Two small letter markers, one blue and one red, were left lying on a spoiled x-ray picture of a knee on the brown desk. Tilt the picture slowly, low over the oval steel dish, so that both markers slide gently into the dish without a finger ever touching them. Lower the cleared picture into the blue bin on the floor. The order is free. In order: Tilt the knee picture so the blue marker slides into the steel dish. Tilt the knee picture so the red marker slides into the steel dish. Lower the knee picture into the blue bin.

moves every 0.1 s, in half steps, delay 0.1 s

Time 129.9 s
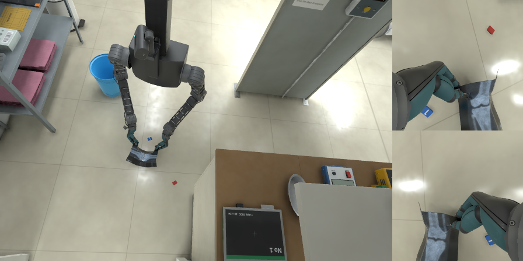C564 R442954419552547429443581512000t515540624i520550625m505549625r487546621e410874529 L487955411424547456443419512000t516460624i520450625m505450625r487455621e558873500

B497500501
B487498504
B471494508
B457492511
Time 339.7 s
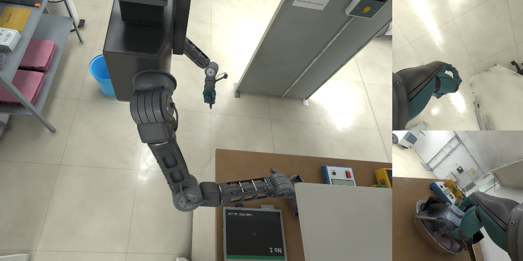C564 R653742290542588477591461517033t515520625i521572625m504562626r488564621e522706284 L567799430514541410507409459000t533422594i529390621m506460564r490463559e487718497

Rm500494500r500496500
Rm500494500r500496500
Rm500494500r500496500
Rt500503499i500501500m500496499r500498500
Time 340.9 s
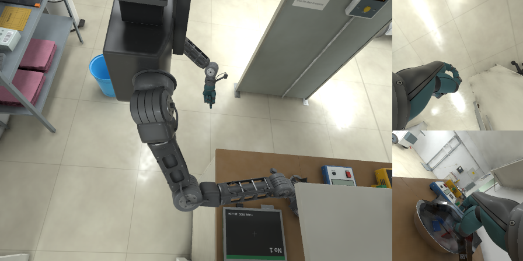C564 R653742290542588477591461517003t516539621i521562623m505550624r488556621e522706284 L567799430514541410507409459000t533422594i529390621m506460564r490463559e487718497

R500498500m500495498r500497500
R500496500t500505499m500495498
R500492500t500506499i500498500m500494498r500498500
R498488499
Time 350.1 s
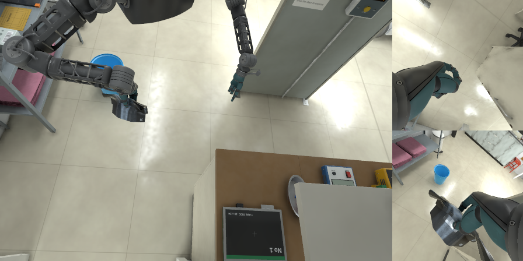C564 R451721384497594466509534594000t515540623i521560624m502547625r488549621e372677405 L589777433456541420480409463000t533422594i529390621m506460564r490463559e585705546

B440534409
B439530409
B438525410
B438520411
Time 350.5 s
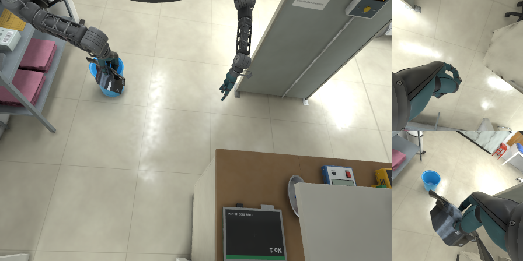C564 R429721418489594468530534589000t515540623i521560624m502547625r488549621e358677449 L575777435439542432473409469000t533422594i529390621m506460564r490463559e595705546

B440515412
B442511414
B444507416
B446503419
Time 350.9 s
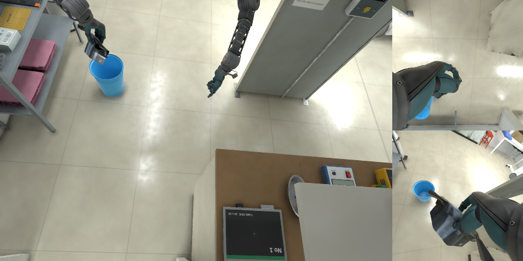C564 R406721465481594472554534577000t515540623i521560624m502547625r488549621e346677522 L550777440423541452465409478000t533422594i529390621m506460564r490463559e601705541

B450500421
B454498424
B458495427
B462493431
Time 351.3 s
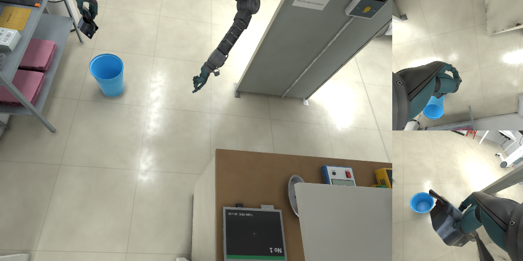C564 R391721504475594477569534564000t515540623i521560624m502547625r488549621e345677572 L527777448414542470461409486000t533422594i529390621m506460564r490463559e599705535

B466493435
B470492439
B474491443
B477491447
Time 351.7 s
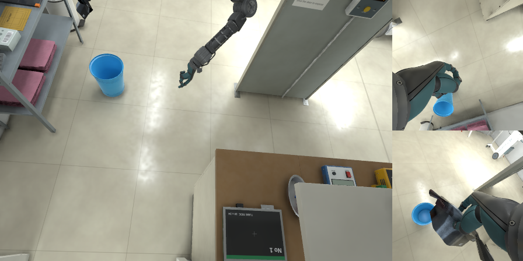C564 R383721531472594481578534552000t515540623i521560624m502547625r488549621e348677601 L508777455411542484459409492000t533422594i529390621m506460564r490463559e594705530

B480492452
B483492457
B486493461
B489494466
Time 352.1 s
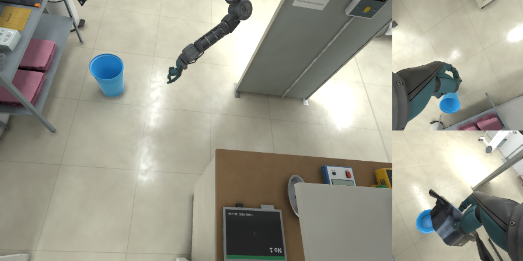C564 R379721553470594485585534541000t515540623i521560624m502547625r488549621e354677630 L492777461409542496458409498000t533422594i529390621m506460564r490463559e587705524

B491495472
B493496477
B494497482
B496497487
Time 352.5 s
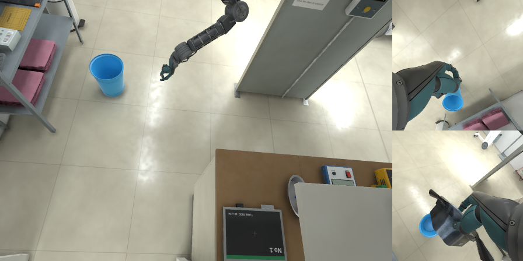C564 R377721567468594488588534534000t515540623i521560624m502547625r488549621e360677647 L482777465409542504458409501000t533422594i529390621m506460564r490463559e581705519

B498498493
hold
hold
hold
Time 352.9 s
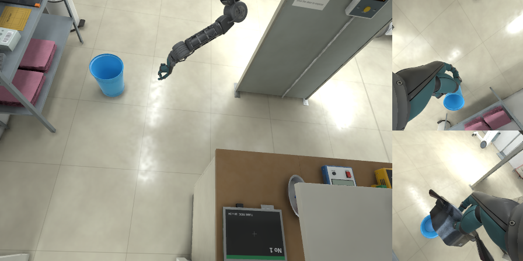C564 R377721569468594488588534533000t515540623i521560624m502547625r488549621e360677649 L481777466409542505458409502000t533422594i529390621m506460564r490463559e580705518

hold
hold
hold
R500504500 L500504500
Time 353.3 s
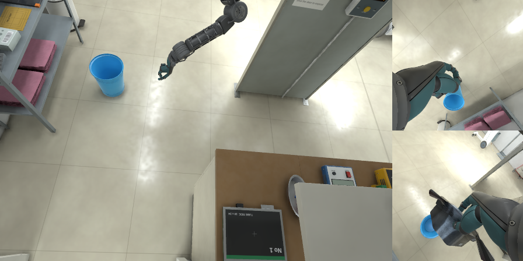C564 R377721569468594488588534533000t515540623i521560624m502547625r488549621e360677649 L481777466409542505459409502000t533422594i529390621m506460564r490463559e580705518

R500512500e500512500 L500512500e500512500
R500522500e500524500 L500522500e500524500
R500530500e500534500 L500530500e501534498
R500538500e500538500 L500538500e500538500
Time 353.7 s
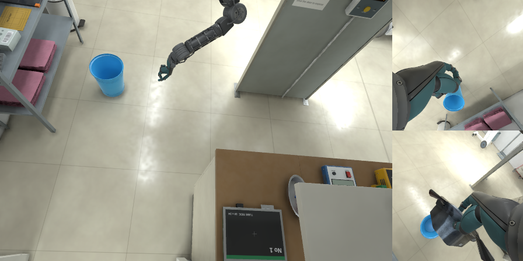C564 R377725569468594488588534533000t515540623i521560624m502547625r488549621e360681649 L481781466409542505459409502000t533422594i529390621m506460564r490463559e580709519

R500548500e500542500 L500548500e497544500
R500556500e502546501 L500554500e496548502
R500552500e502546501 L500552500e497548500
R500546500e500544500 L500546500e500546500
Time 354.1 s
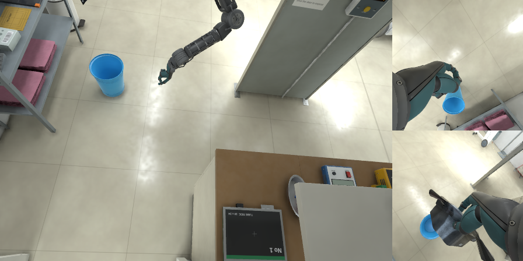C564 R377736569468594489588534533000t515540623i521560624m502547625r488549621e361690649 L481791466409541505459409502000t533422594i529390621m506460564r490463559e580719519

R500542500e500544500 L500542500e500544500
R500542500e500544500 L500544500e500542500
R500540500e500542500 L500542500e500542500
R500542500e500542500 L500542500e500542500
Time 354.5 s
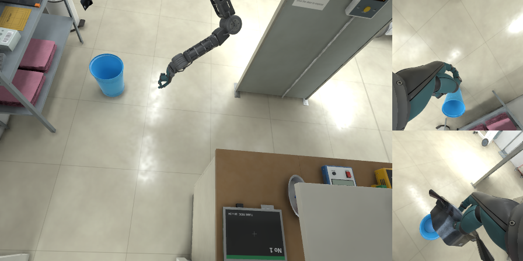C564 R377745569468594488588534533000t515540623i521560624m502547625r488549621e361699649 L481801466409541505459409502000t533422594i529390621m506460564r490463559e580728519

R500542500e500542500 L500540500e500542500
R500542500e500542500 L500542500e500542500
R500542500e500542500 L500544500e500542500
R500542500e500542500 L500542500e500542500
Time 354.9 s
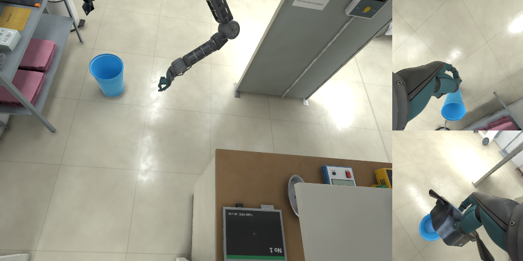C564 R376753569468594488588534533000t515540623i521560624m502547625r488549621e361708649 L481809466409541505459409502000t533422594i529390621m506460564r490463559e580736519

R500540500e500542500 L500540500e500542500
R500540500e500542500 L500540500e503542500
R500542500e500544500 L500544500e501544498
R500544500e500544500 L500544500e500544500
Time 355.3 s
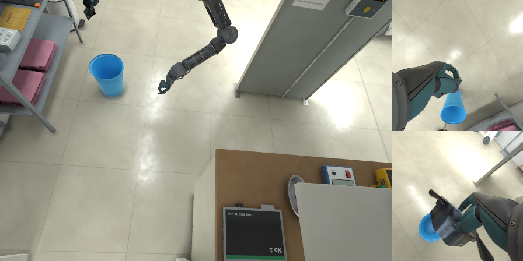C564 R376762569468594488588534533000t515540623i521560624m502547625r488549621e361717649 L480818466409541505459409502000t533422594i529390621m506460564r490463559e580745519

R500542500e500542500 L500542500e500542500
R500542500e500542500 L500540500e500542500
R500544500e500544500 L500544500e500544500
R500544500e500544500 L500544500e500544500
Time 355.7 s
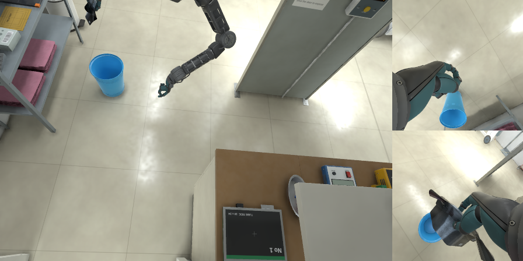C564 R376770569468594488588534533000t515540623i521560624m502547625r488549621e361723649 L480825466409541505459409502000t533422594i529390621m506460564r490463559e580752519

R500542500e500544500 L500544500e500544500
R500544500e500544500 L500544500e500544500
R500544500e500544500 L500544500e500544500
R500542500e500542500 L500542500e500542500
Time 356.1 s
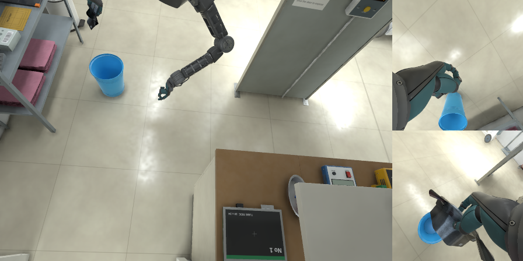C564 R376779569468594488588534533000t515540623i521560624m502547625r488549621e361732649 L480835466409541505459409502000t533422594i529390621m506460564r490463559e580761519

R500538500e500540500 L500538500e503540500
R500532500e498540499 L500532500e504538498
R500524500e498532499 L500524500e506530499
R500512500e498518499 L500512500e503518500
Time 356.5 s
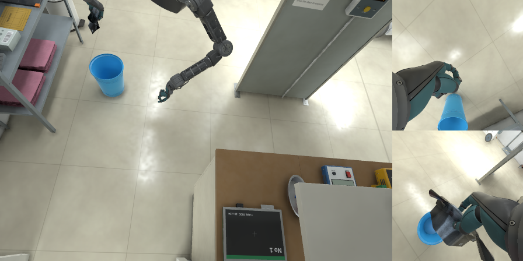C564 R377787569468594488588534533000t515540623i521560624m502547625r488549621e360743649 L481843466409542505459409502000t533422594i529390621m506460564r490463559e580771518

R500504500
hold
hold
hold
hold
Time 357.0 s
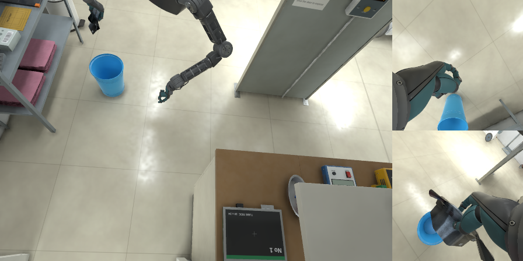C564 R377787569468594488588534533000t515540623i521560624m502547625r488549621e360743649 L481843466409542505459409502000t533422594i529390621m506460564r490463559e581771518

R500502500 L500504500
R500508500e500508500 L500508500e500508500
R500518500e500518500 L500518500e500516500
R500528500e500528500 L500526500e500526500
R500536500e500536500 L500534500e500536500
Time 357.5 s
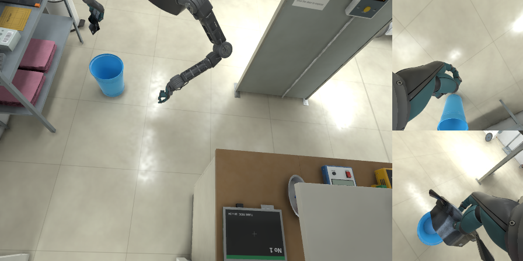C564 R377789569468594488588534533000t515540623i521560624m502547625r488549621e360745649 L480845466409541505459409502000t533422594i529390621m506460564r490463559e580773518

R500544500e500544500 L500544500e500544500
R500550500e502548501 L500552500e497548500
R500554500e502546501 L500556500e496548502
R500550500e502544501 L500550500e497546500
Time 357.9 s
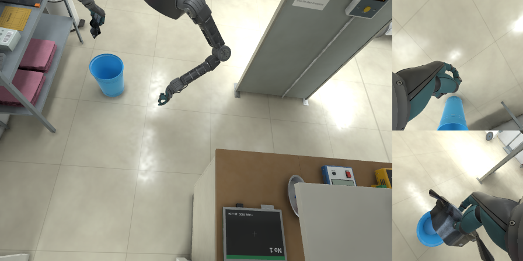C564 R376798569468594488588534533000t515540623i521560624m502547625r488549621e361753649 L481854466409542505458409502000t533422594i529390621m506460564r490463559e580781519

R500544500e500542500 L500544500e500544500
R500542500e500542500 L500542500e500542500
R500542500e500542500 L500542500e500542500
R500542500e500542500 L500542500e500542500
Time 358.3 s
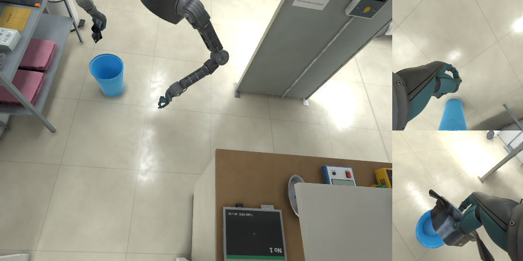C564 R376808569468594488588534533000t515540623i521560624m502547625r488549621e361762649 L481863466409541505459409502000t533422594i529390621m506460564r490463559e580791519

R500542500e500542500 L500542500e500542500
R500544500e500542500 L500544500e500542500
R500542500e500542500 L500544500e500542500
R500540500e500542500 L500542500e500542500
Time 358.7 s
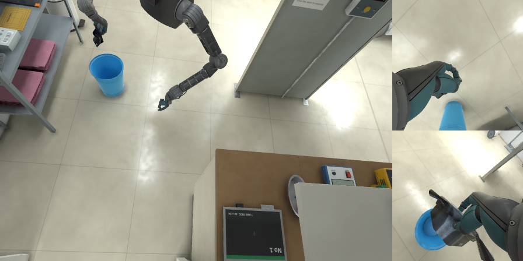C564 R377818569468594488588534533000t515540623i521560624m502547625r488549621e361773649 L480873466409541505459409502000t533422594i529390621m506460564r490463559e580802519

R500540500e500542500 L500540500e502542501
R500544500e500544500 L500542500e502544501
R500546500e500546500 L502546501e500544500
R500544500e500544500 L500544500e500544500
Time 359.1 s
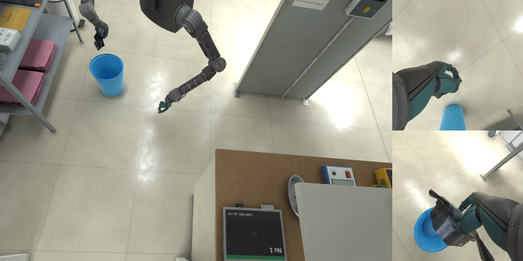C564 R376825569468594488588534533000t515540623i521560624m502547625r488549621e361780649 L480881466409541505459409502000t533422594i529390621m506460564r490463559e580808519

R500542500e500542500 L500542500e500542500
R500540500e500542500 L500540500e500542500
R500540500e500542500 L500540500e500542500
R500544500e500542500 L500544500e500542500
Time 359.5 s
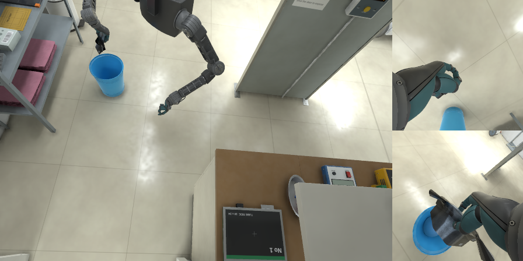C564 R376835569468594488588534533000t515540623i521560624m502547625r488549621e361791649 L481891466409541505459409502000t533422594i529390621m506460564r490463559e580819519

R500542500e500542500 L500542500e500542500
R500542500e500542500 L500542500e500542500
R500540500e500542500 L500540500e501542498
R500544500e500544500 L500544500e500544500
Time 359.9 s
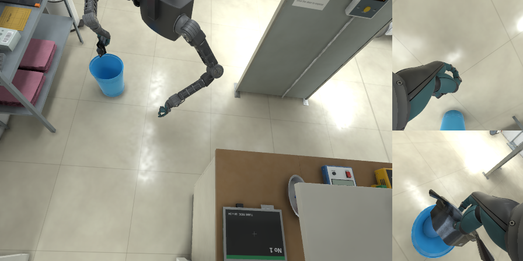C564 R376844569468594488588534533000t515540623i521560624m502547625r488549621e361800649 L481900466409541505459409502000t533422594i529390621m506460564r490463559e580828519

R500542500e500544500 L500542500e500544500
R500538500e498542499 L500538500e503542500
R500528500e498538499 L500528500e504536498
R500518500e498526499 L500520500e504524498
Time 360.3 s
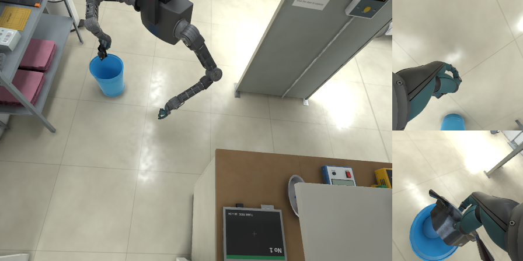C564 R376851569468594488588534533000t515540623i521560624m502547625r488549621e361806649 L481907466409541505459409502000t533422594i529390621m506460564r490463559e580835519

R500510500 Le501512498
R500504500
hold
hold
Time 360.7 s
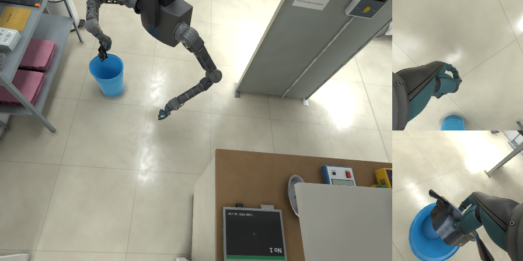C564 R377853569468594488588534533000t515540623i521560624m502547625r488549621e360810649 L481909466409542505459409502000t533422594i529390621m506460564r490463559e581838518

hold
R501508498
R500518497
R500534497
R501550496
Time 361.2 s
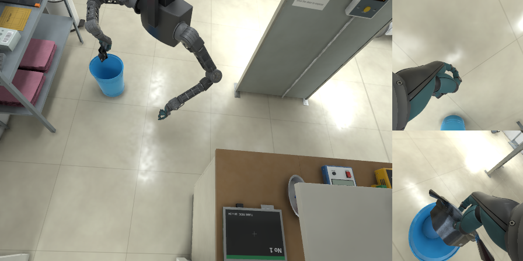C564 R376856568468594488588534533000t515540623i521560624m502547625r488549621e361811649 L481909466409541505459409502000t533422594i529390621m506460564r490463559e581838518

R501568496
R502580494499498502500
R501588496
R501590496
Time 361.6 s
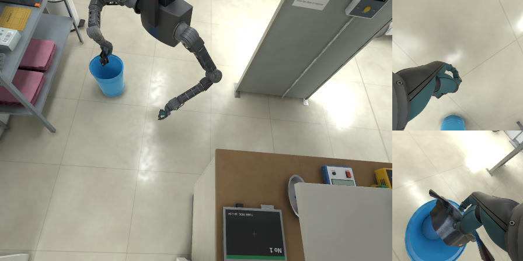C564 R377870567468594488588534533000t515540623i521560624m502547625r488549621e364817649 L481909466409542505459409502000t533422594i529390621m506460564r490463559e581838518

R501592498
R501590498
R501590498
R501590498
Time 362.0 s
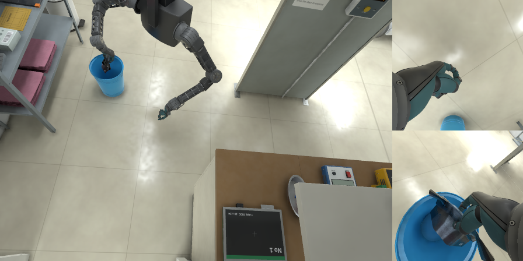C564 R377887567468594488588534533000t515540623i521560624m502547625r488549621e366822648 L481909466409542505459409502000t533422594i529390621m506460564r490463559e581838518

R501592498
R500592497
R500590497
R501590498
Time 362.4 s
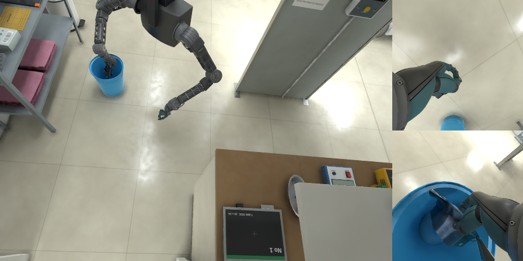C564 R377908567468594488588534534000t515540623i521560624m502547625r488549621e372831645 L481909466409542505459409502000t533422594i529390621m506460564r490463559e581838518

R500590500
R500590500
R500588500e531536478
R500588500
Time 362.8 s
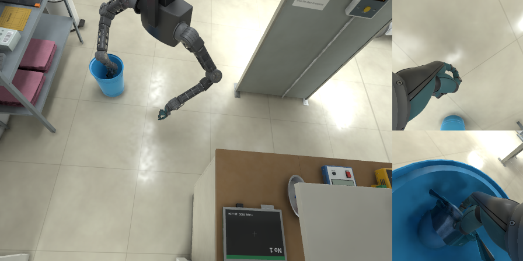C564 R377925566468594488588534534000t515540623i521560624m502547625r488549621e376836641 L481909466409542505458409502000t533422594i529390621m506460564r490463559e581838518

R500582500
R501572498
R501562498
R500554500
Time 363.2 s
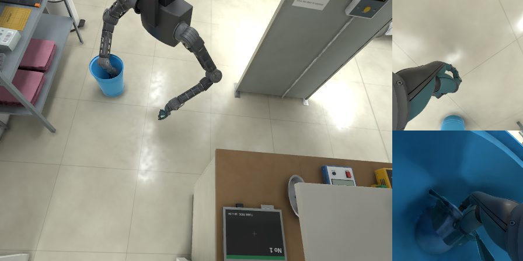C564 R377943566468594488588534534000t515540623i521560624m502547625r488549621e382844634 L481909466409542505459409502000t533422594i529390621m506460564r490463559e580838519

R499542502
R500532500
R500522500
R500514500
